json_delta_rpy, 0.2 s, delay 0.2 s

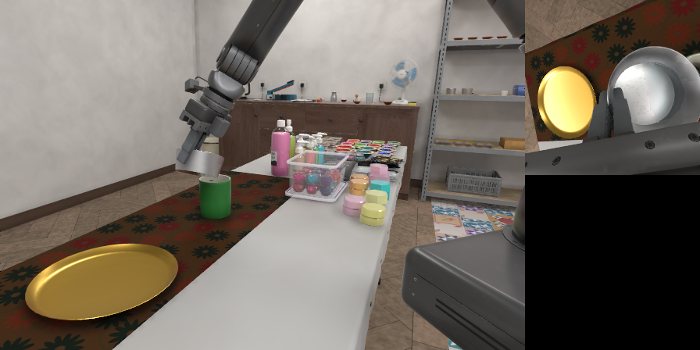R 539 441 872, 18 48 -86, 71 -67 -23, 6. Camera -191 545 1025, 90 -34 -26, -35 -93 1

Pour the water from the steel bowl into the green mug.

{"arm": {"position": {"x": 4.5, "y": -3.3, "z": 6.1}, "rotation": {"roll": 3.2, "pitch": 3.6, "yaw": 0.1}, "grip": 0.00}}
